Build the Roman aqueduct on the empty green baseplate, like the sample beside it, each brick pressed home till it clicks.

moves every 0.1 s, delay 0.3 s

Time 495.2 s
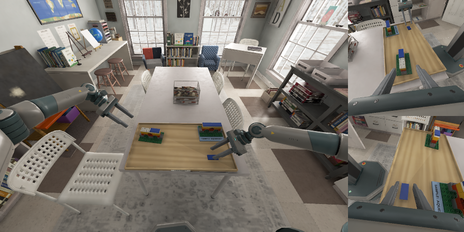C543 R558665345436577500499500600048e653579288 L434638382568572489485500401070e373571307

hold
hold
hold
hold
R498501499
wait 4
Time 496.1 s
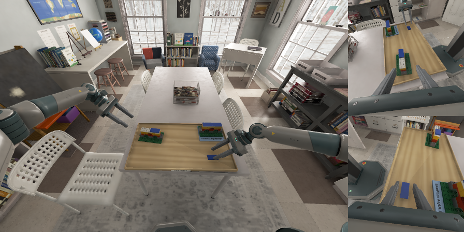C543 R559666345436577500499500600048e653579287 L434638382568572489485500401070e373571307

R499506499
R498512499
R498517499
R499518500
R500516500500500500500
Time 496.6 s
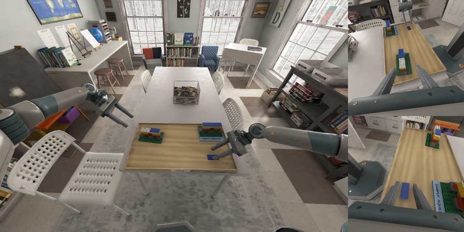C543 R558667345436577500499500600048e653580288 L434638382568572490485500401070e373570307

R500513499
R500509499
R499506499
hold
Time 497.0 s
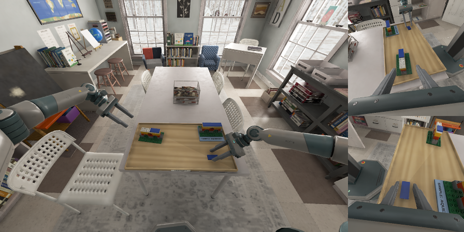C543 R558671345436577499499500600048e652582289 L434638382568572489485500401070e373570307

hold
hold
R500501499500500500460
R500501499500500500460
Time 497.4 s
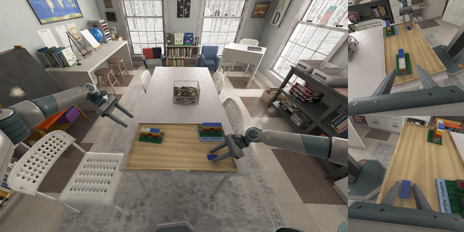C543 R558674345436577499499500600048e651583289 L434638382568572489485500401070e373570307

R500500499500500500460
hold
hold
hold
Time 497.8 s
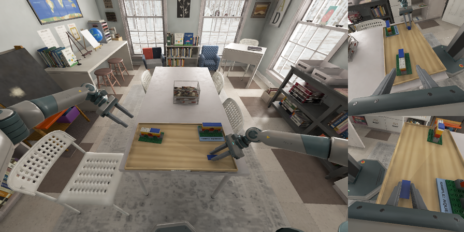C543 R558674345436577499499500600031e651583289 L434638382568572489485500401070e373570307

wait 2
R496494501
R490488503
R476481508
R462479513e486495526
R449478518500501500500
R442479521500502500500
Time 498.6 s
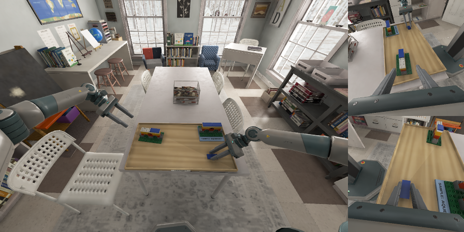C543 R556672345436577499499500600031e651583289 L434638382568572489485500401070e373571307

R438480522500503500500
R436482522501504500500
R435482523501504500500
R435483523501504500500
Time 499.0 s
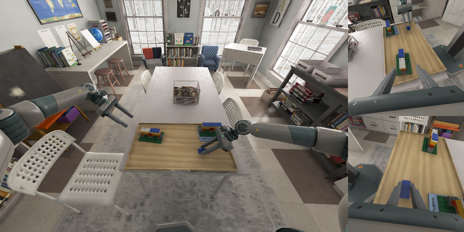C543 R541665351436577500500501600031e646582298 L434637382568572489485500401070e373570307

R435483524e454500543
R435485524500503500500e451499542
R434485524500503501500e448497541
R434486524500504500500
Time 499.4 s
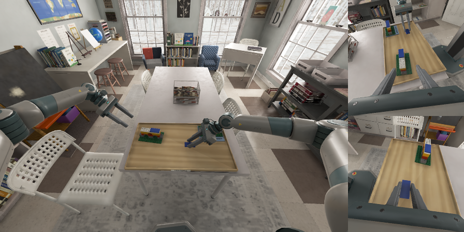C543 R518658360436577503504500600031e631584315 L434637382568572489485500401070e373570307

R435486523501504500500
R435487523501504500500
R435488523501504500500
R435489524
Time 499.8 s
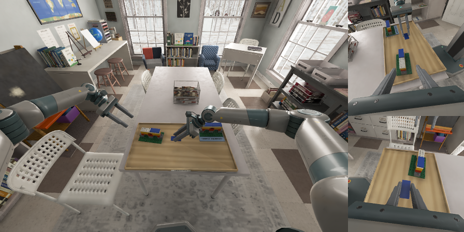C543 R497654367436577504508501600031e614583327 L434638382568572489485500401070e373570307

R434491524501503500500
R435492524501504501500
R438496523e437498517
R443499522501503500500
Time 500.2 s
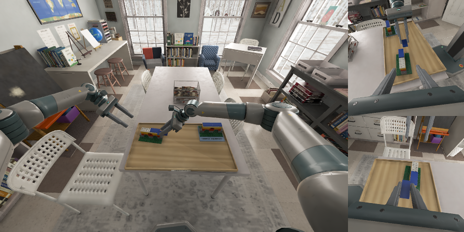C543 R479651374437577507511500599031e600583334 L434638382568572489485500401070e373570307

R451504519501502500500
R461508515
R475512510
R488514506
